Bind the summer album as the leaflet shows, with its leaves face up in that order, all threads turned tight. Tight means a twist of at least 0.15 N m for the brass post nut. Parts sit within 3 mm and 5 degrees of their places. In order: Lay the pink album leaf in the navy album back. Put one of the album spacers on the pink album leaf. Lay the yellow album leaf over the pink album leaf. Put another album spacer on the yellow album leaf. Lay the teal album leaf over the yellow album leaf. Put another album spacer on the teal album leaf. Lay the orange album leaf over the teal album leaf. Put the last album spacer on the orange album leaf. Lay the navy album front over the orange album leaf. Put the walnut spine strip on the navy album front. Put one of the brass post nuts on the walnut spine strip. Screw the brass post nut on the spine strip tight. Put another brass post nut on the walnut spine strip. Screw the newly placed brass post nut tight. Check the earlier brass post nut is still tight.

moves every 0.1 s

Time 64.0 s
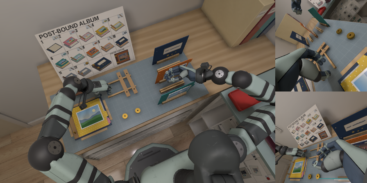C568 R537678337410521463474542587018t513524604i518554605m503555606r490555602e647675303 L462713333500600503409501459026t512480604i520442605m506441606r492466555e439637258

R552496508515496509500 L540500533
R552495508516496509500 L537502531499500499500
R551496508516495508500 L532505527
R548499508514495507500 L522512518
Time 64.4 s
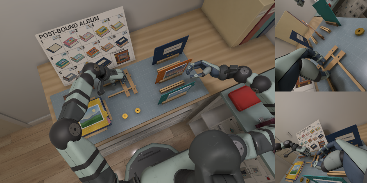C568 R557677340409518462465519592018t513524604i518554605m503555606r490555602e656680282 L477714346501600500409501459026t512480604i520442605m506441606r492466555e448642272

R544503507513496507500e504502477 L512518510
R533515505510497506500e503499485 L504517504
R521529503506498503500 L501512499
R511541502503499501500 L499506498500500500500
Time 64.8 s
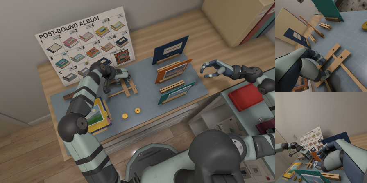C568 R576684344410516460459499591018t513524604i518554605m503555606r490555602e658680274 L482721351501600501409501459026t512480604i520442605m506441606r492466555e450646276

R504549500
R501550500
R500546500
R500534499500500500500
